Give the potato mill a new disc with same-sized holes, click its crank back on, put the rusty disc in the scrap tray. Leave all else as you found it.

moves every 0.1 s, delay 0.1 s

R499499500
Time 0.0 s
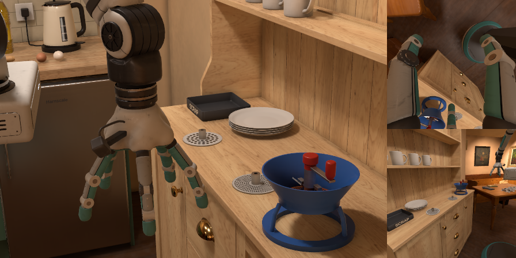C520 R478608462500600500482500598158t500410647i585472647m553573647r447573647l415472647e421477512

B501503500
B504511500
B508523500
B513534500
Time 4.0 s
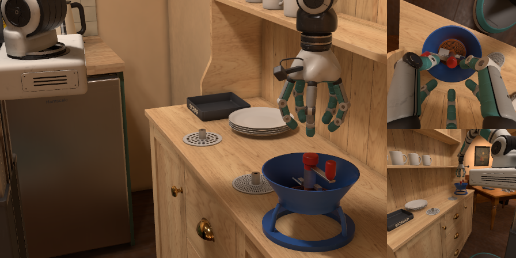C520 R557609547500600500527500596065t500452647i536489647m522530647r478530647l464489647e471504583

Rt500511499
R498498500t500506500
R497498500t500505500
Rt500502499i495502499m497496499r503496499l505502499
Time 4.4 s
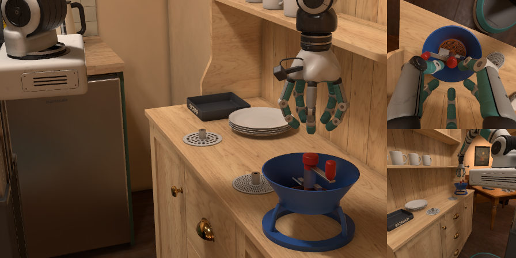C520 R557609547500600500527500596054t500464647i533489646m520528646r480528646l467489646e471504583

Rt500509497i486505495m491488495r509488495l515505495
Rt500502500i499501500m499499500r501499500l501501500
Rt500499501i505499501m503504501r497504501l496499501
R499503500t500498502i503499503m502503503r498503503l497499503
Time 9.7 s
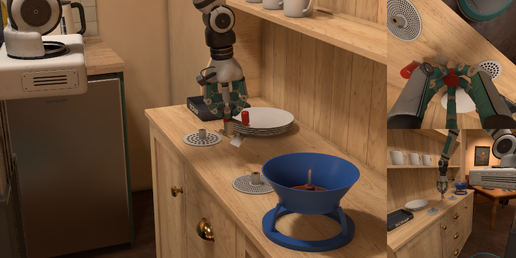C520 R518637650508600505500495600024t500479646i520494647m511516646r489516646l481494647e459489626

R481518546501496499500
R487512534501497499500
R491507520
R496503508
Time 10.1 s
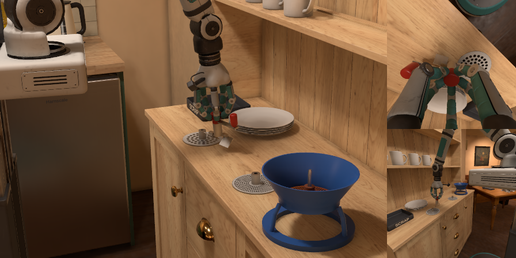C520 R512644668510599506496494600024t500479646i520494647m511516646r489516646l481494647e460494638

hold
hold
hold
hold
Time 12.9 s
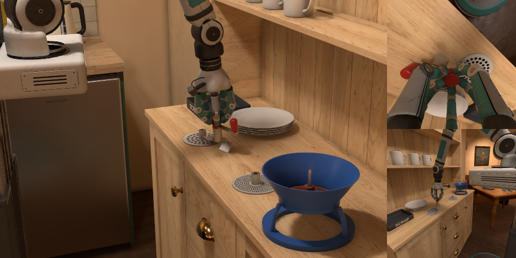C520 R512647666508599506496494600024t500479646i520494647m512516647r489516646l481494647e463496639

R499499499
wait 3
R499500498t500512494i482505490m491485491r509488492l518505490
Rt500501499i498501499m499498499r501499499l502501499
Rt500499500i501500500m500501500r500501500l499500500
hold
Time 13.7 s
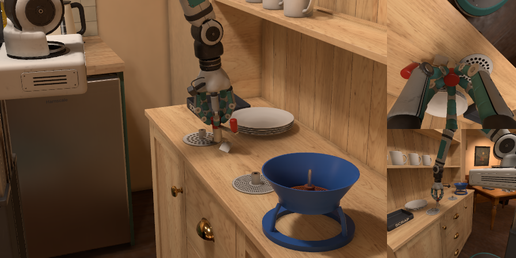C520 R512647666508599506496494600026t500478646i521493647m513517647r488516646l480494647e462496639

Rt500499500m500500499r500500499
R499499499i500500499r499500500l499500500
Rt500496500i503498500m502503500r497503500l496498500
R499497499t500491500i508497499m506508500r493508500l490496499
R499491498t500490500i510497499m507509500r493510500l489496499
R498484497t500494500i507498500m505506500r495507500l492498500
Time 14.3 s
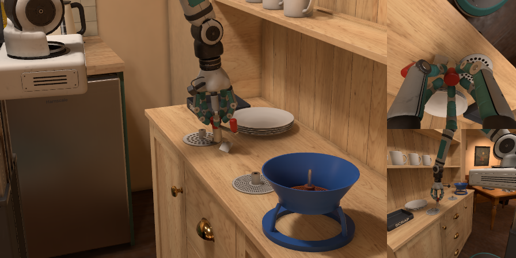C520 R512647666508599506496494600040t500471646i527491646m516522647r484522646l474491646e462496639

R498477495i503499500m502503500
R499473492l499500500
R503472482499500501500
R508472471
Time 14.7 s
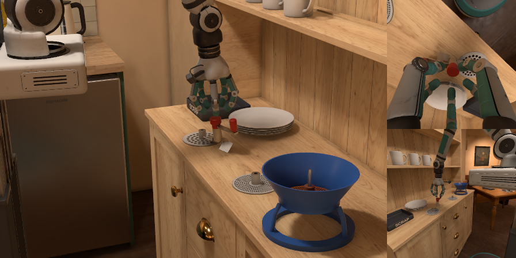C520 R511637663508599506496494600050t500467646i531490646m519527647r480527646l468490646e457490635

R513472459
R516473451499501501500
R518476446
R520481445499500501500
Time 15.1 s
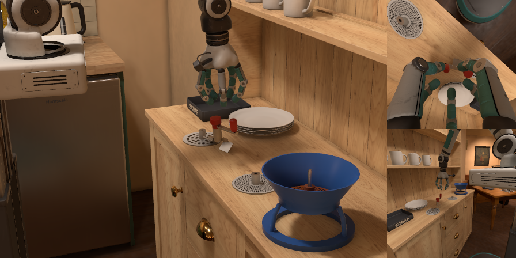C520 R517625645507600505497495600050t500467646i531490646m519527647r480527646l468490646e452484625

R521486444499500501500
R522490443498500501500
R523494443498500501500
R524498443
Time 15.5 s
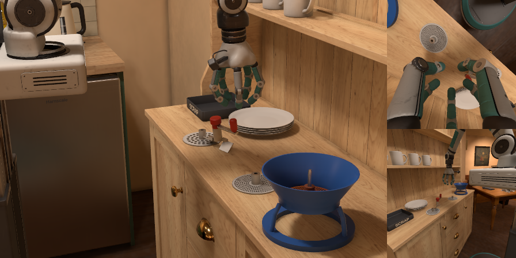C520 R525620620505600504497496600050t500467646i531490646m519527647r480527646l468490646e452482614

R524501443499500501500
R524504444
R525506445498500501500
R525507445
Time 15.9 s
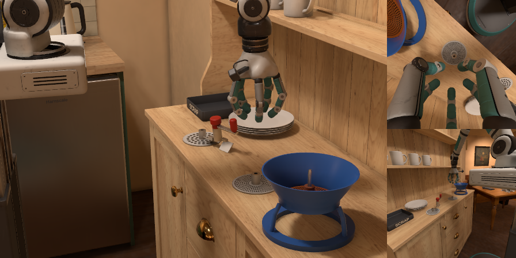C520 R535621596503600504497497600050t500467646i531490646m519527647r480527646l468490646e459487604

R525508445498500501500
R525508445
R525508445
R525508446499500500500
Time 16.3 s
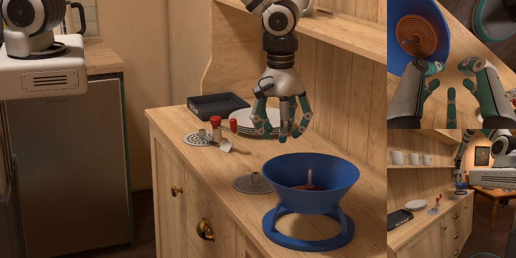C520 R546625571501600502497498600050t500467646i531490646m519527647r480527646l468490646e468496594

R523507449498500501500
R521506455
R515504467
R509503479
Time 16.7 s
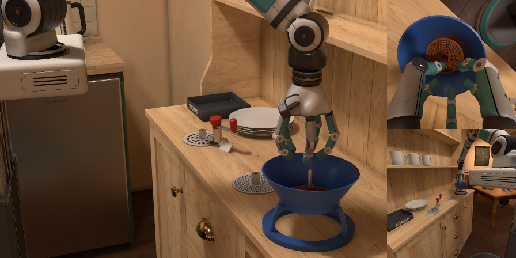C520 R555628550500600501497499600050t500467646i531490646m519527647r480527646l468490646e475509583

R503501491499500500500
hold
hold
hold
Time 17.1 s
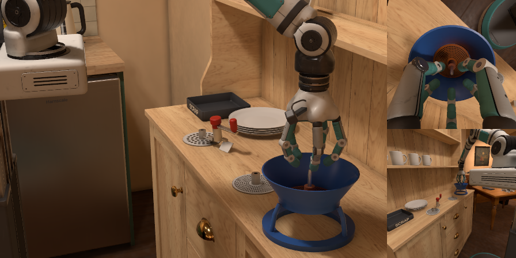C520 R556629546500600500497500600050t500467646i531490646m519527647r480527646l468490646e476513580

hold
R499499502
R499499503
hold
hold
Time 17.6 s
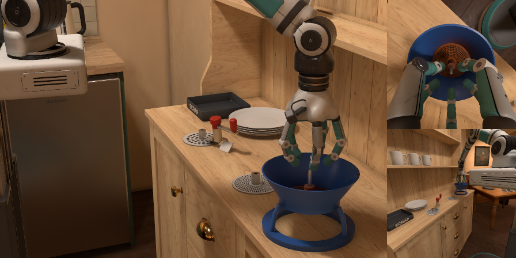C520 R556629546500600500497500600050t500467646i531490646m519527647r480527646l468490646e476513580

hold
R499504501t500503500i497501500m498497500r502497500l503501500
R499511501t500504500i496501500m497496500l504501500
R499520501t500504500m497496500r503497500
R499525500t500504500i496501500m497496500r503496500l504501500
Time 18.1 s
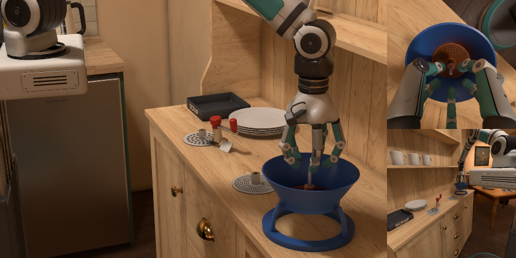C520 R557631547500600500497500600046t500469646i529490646m518525647r482525646l470490646e477514580

R499525500t500504500i496501500m497496500l504501500
R499523500500500499500t500504500i496501500m497496500r502496500l504501500
R499519501t500504500i496502500m497496500r503496500l504501500
R499514501t500504500i496502500m497496500r503496500l504502500
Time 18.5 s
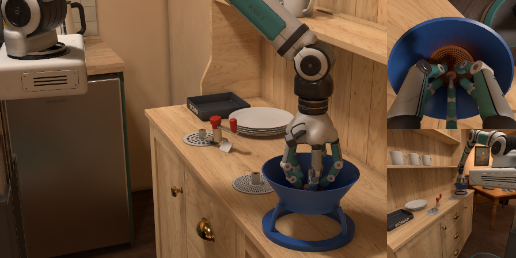C520 R557642547500600500497500600035t500474646i525492646m515520647r484521646l475492646e480520579

R499507501t500504500i496502500m497496500r503496500l504502500
Rt500504500i496501500m497495500r503496500l504502500
Rt500504500i495501500m497495500r503496500l504501500
Rt500504500i495501500m496495499r503496500l505501500
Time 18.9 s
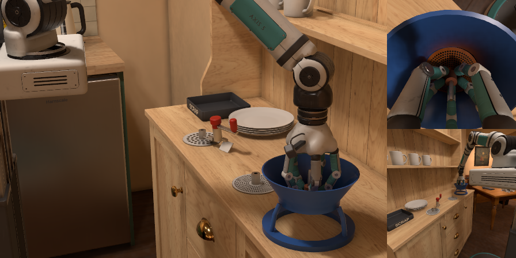C520 R557646547500600500497500600025t500479646i521494646m511516647r488517647l479494646e481522579

Rt500504500i495501500m496495499r503496500l505501500
Rt500499500i495502500m499499499r503496500l505501500
Rt500501499i498501499m499498499r501499499l501500499
Rt500507496i491503494m493491494r506492494l509503495
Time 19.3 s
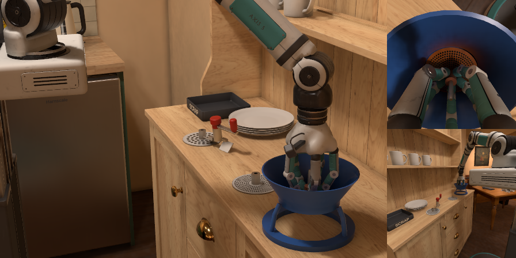C520 R557646547500600500497500600018t500481647i517495648m509513647r490513648l483494647e481522579

R499498500t500513494i484505490m489485490r510486490l516505490
R499491500i484505490
R499483500i485505491
R499474500r509488491
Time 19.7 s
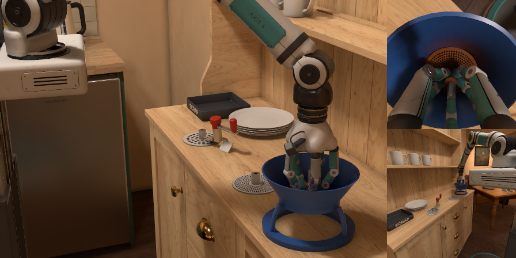C520 R557644547500600500497500600015t500483646i516495646m509511647r491512646l484495646e481522579

R499468500t500512494i484504491m489486490r510487491l516504491
R499466500t500513493i482505489m487484488r511485489l518505489
R499466501t500515491i480506487m486482485r512484487l520506487
R498468504i479506487r513483487l521506487
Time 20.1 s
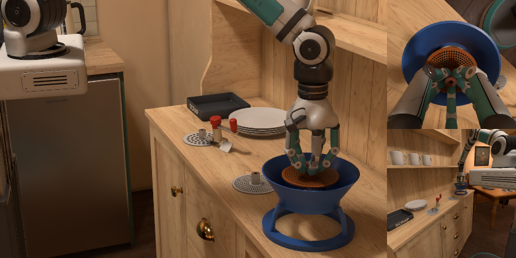C520 R557632547500600500497500600014t500483646i515495646m508511647r491512646l484495646e478515580

R497471510m486482485
R496476521l521505487
R494482532
R491491545
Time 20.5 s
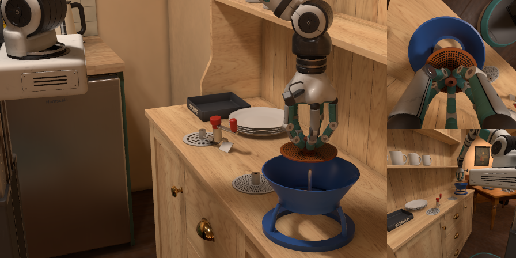C520 R556620553501600500497500600014t500483646i515496646m508511646r491512646l484495646e474507584

R489499555
R488507559
R488512559
R488516558
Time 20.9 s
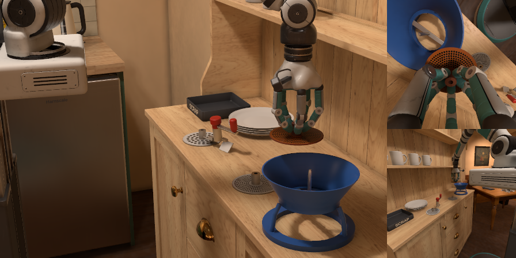C520 R553622577500600500497500600014t500483646i515496646m508511646r491511646l484495646e471500594

R488519556t500516491i480505488m485482485r514484487
R489522555
R489525554
R489528552
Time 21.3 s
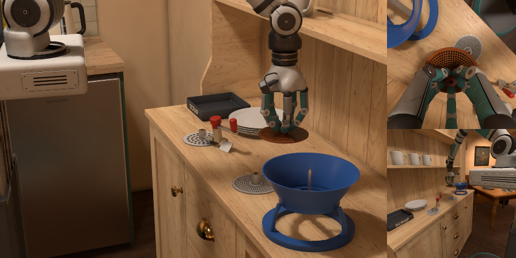C520 R549631601500600499497501600014t500483646i515495646m508511646r491512646l484495646e473499605

R490531550
R492534549
R493536547
R496538543
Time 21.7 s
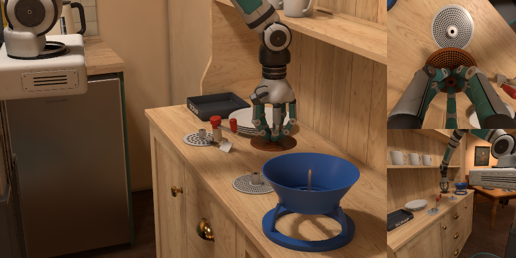C520 R547645624500600499497501600014t500483646i515495646m508511646r491512646l484495646e478506616

R498538537
R501531526t500516490m484482484r513485487l521504487
R502522516
R501513507
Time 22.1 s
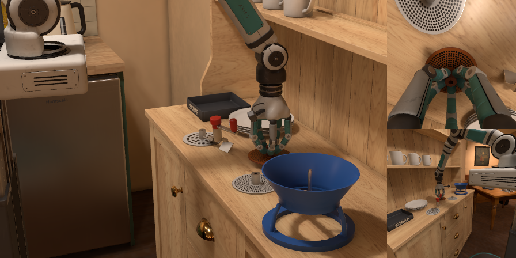C520 R547661638500600499497501600014t500483646i515495646m508511646r491512646l485495646e484517625

R499508501
hold
hold
hold
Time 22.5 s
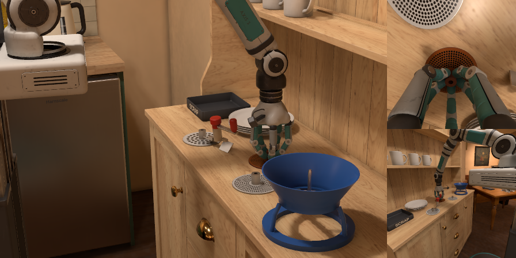C520 R547664639500600500497500600014t500483646i515495646m508511646r491512646l485495646e485521626

hold
R499499498
R500499497
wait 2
Ri480504488m484482484r513485488l521504487
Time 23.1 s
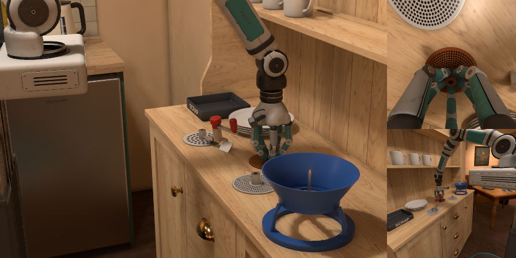C520 R547664639500600500497500600014t500483646i515495646m508511646r491512646l485495646e485521626

hold
Rt500513493i485503491m487486488r510489491l516503491
Rt500504498i495501498m495495497r504496498l506501498
R499498499t500499500i501500500m501500500r500501500l499500500
R499497499
Rt500500499m500500499r500500499
R499497499t500500499i500500499m500501499r500500499l500500499
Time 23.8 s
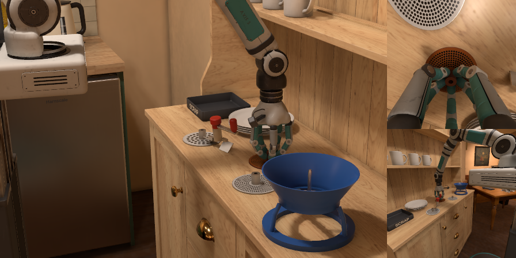C520 R547664639500600500497500600018t500481647i517495647m510512647r490513647l483495647e485521626

R499496499t500497499i502499499m501502499r498502499l498499499
R499491499t500493500i507497500m505508500r495507500l493497500
R499485498t500492500i508497500m506509500r494508500l492497500
R498479495t500495501r496506501l494498501
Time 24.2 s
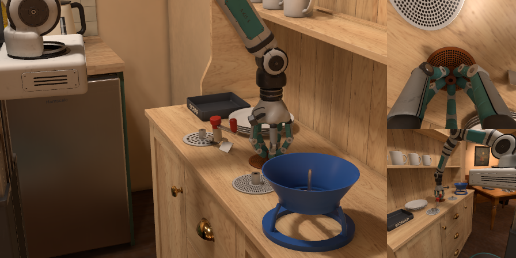C520 R547662639500600500497500600024t500478646i519494646m511515646r489515646l480494646e485519626

R496477489t500499501
R491477475
R486479461
R483486451
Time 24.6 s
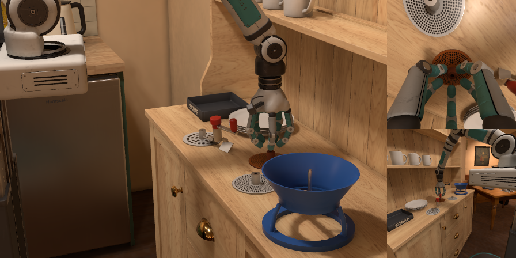C520 R545653634501600500497500600037t500473647i525492646m516522646r485521646l475492647e481511623

R482496447
R483507448500500501500
R485514455
R489515468
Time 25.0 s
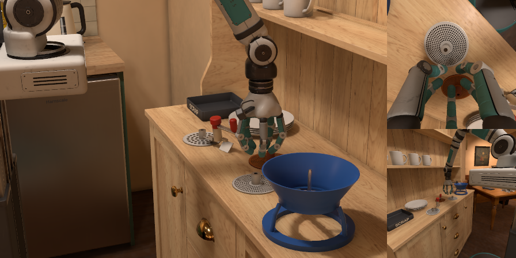C520 R537651613500600500497500600037t500474647i525492646m516522646r485521646l475492647e478505611

R493511481
R497505492
hold
R499499499
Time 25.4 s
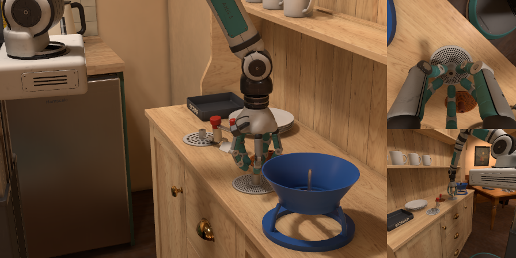C520 R534656603500600500497500600037t500474647i525492646m516522646r485521646l475492647e479507606

hold
R499500500t500502500i499500500m499499500r501499500l502501500
R500507500t500505500i496501500m497496500r503496500l505502500
R500514500t500505500
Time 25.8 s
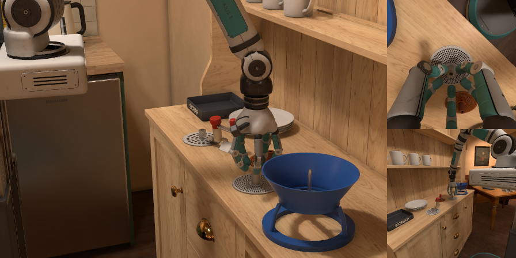C520 R534656603500600500497500600035t500475647i525492646m516521646r485521647l475492647e479507606

R499517500t500505500i496501500m497496500r503496500l505501500
R499516500t500505500i496501500m497496500r503496500l505501500
R499510500t500505500i496501500m497496500r503496500l505501500
Rt500506500i496502500m497496500r503496500l505502500
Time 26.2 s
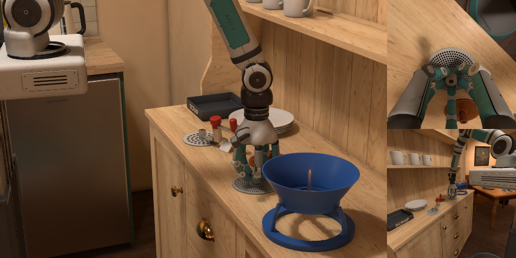C520 R534664603499600500497500600023t500481647i520493646m512517647r488516647l481494647e482512606

Rt500506500i496502500m497496500r503496500l506502500
Rt500501499i496502500m498498500l501501499
Ri495501500m500500499r500499499
Rt500506497i496501497m496494496r504494496l507502496
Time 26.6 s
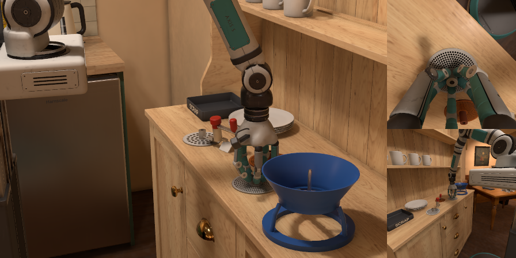C520 R534664603500600500497500600018t500484648i517495647m511515648r490514648l484495648e483513606

Rt500513494i488503493m491488492r509488492l516505492
Rt500517491i482506488m487483488r513482487l523507487
R499494499t500514493i485504491m489486491r511485490l518506490
R499486499r510485490
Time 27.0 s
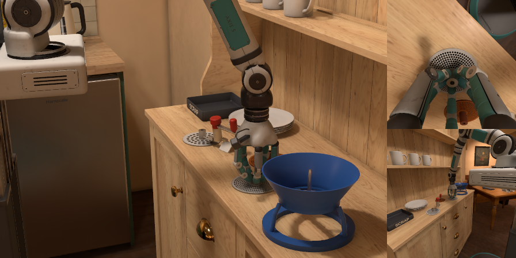C520 R534664603500600500497500600015t500486647i516496646m511514646r491513647l486495647e483513606

R500472498
R502456494m488486490l516506490
R505445488t500514492i483504490m487484488r511483488l518507489
R508442481t500516491i481504488m485482486r512481486l520508487
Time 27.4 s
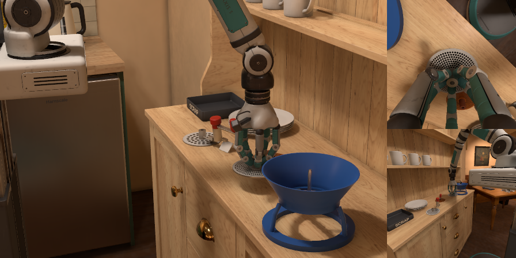C520 R535650602500600500497500600015t500486647i516496646m511514647r491513647l486495647e477505606

R512445473t500517490i479505487m484481485r514479485l522508486
R517451464l522508485
R520461455
R522473448
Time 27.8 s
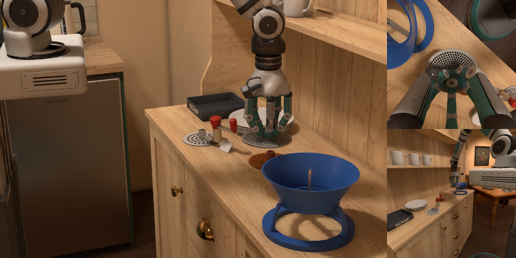C520 R539629591500600500497500600015t500486647i515496646m510513647r491513647l486495647e468495601

R523485444
R524495442
R523503443
R521510446
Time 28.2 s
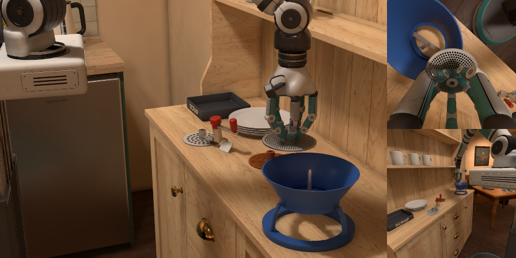C520 R550622564499600501497499600015t500486647i515496646m510513647r491513647l486495647e470500591

R517512457499500499500
R511510472i479504487m484482485r514480484l521509486
R505506486
hold
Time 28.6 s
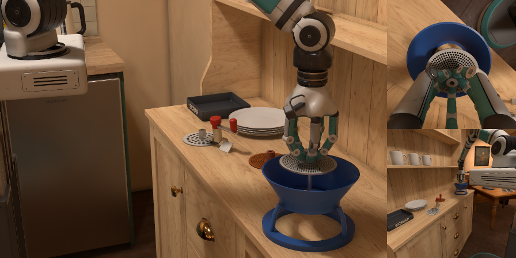C520 R556627547500600500497500600015t500486647i515496646m510513647r491513647l486495647e476511581

R499499500
hold
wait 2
R499498501
R499498502
